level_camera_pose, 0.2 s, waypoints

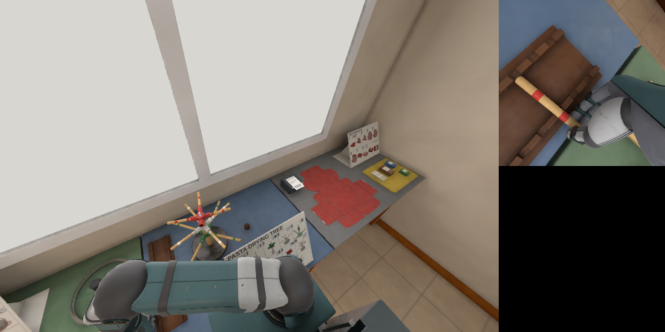R -421 938 101, -32 79 52, 37 61 -70, 8, tips 15 35 125, 24 58 126, 7 58 126. Base. Camera 966, 0 67 74, 100 0 0
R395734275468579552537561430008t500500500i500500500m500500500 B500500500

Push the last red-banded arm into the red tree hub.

R395732275468579552537561430000t501513496i499494497m499497498
